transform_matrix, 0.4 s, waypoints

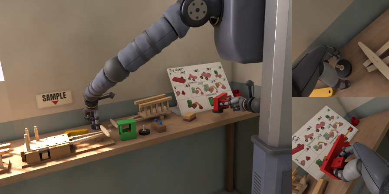R 403 -23 94, 61 75 -26, 77 -64 -3, 24, tips 15 26 124, 23 65 125, 7 65 125, -10 43 56, -22 42 51. L 463 653 17, 0 0 -100, -97 -26 0, 74, tips 15 -2 124, 23 -91 125, 6 -92 125, -10 -41 66, -21 -39 60. Base. Camera -732 455 443, 97 -6 -24, -8 -99 -7
right matrix: 0.191 0.767 0.612 0.403 0.177 -0.640 0.747 -0.023 0.965 -0.034 -0.259 0.094; gripper: 0.024; thumb: 0.015 0.026 0.124; index: 0.023 0.065 0.125; middle: 0.007 0.065 0.125; ring: -0.010 0.043 0.056; little: -0.022 0.042 0.051
left matrix: 0.258 -0.966 0.003 0.463 -0.966 -0.258 -0.002 0.653 0.003 -0.002 -1.000 0.017; gripper: 0.074; thumb: 0.015 -0.002 0.124; index: 0.023 -0.091 0.125; middle: 0.006 -0.092 0.125; ring: -0.010 -0.041 0.066; little: -0.021 -0.039 0.060
base: 0.000 0.000 0.000

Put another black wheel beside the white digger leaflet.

right matrix: 0.190 0.767 0.613 0.403 0.176 -0.640 0.748 -0.024 0.966 -0.034 -0.256 0.095; gripper: 0.008; thumb: 0.017 0.063 0.109; index: 0.021 0.046 0.118; middle: 0.006 0.048 0.117; little: -0.021 0.042 0.051
left matrix: 0.258 -0.966 0.003 0.463 -0.966 -0.258 0.001 0.653 0.000 -0.003 -1.000 0.013; index: 0.024 -0.091 0.125
